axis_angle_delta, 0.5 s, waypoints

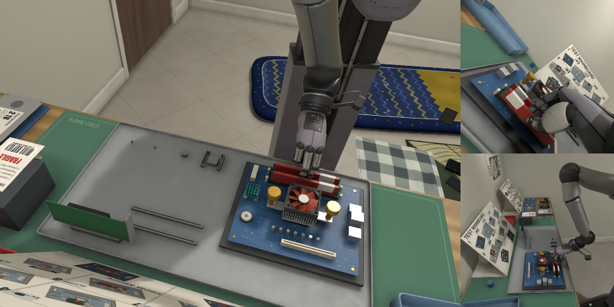R 392 -168 856, 23 -6 -97, 94 -24 24, 1, tips 13 32 104, 20 46 105, 5 46 105, -8 37 47. Base. Camera 832 -347 1361, -69 4 -73, 0 100 6

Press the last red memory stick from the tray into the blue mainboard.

position: 0.0 0.1 -0.1; rotation: 0.08 -0.64 0.76 0.1; gripper: 0.8; thumb: 0.0 -0.2 0.0; index: 0.0 0.4 0.0; middle: 0.0 0.5 0.0; ring: 0.0 0.0 0.0
base: 0.0 0.0 0.0
